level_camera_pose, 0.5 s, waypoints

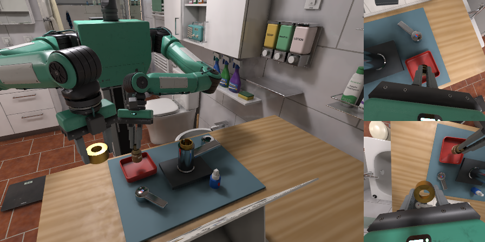R -203 312 392, 0 100 0, 70 0 71, 49. L -156 415 564, -2 90 -43, -100 0 6, 11. Base. Camera 531, 0 49 87, 100 -1 0
R449578348500600500570500571049 L461604391498590457400500506011 B500500500

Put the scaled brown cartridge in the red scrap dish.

R449578348500600500570500571039 L461606391497590457400500507000
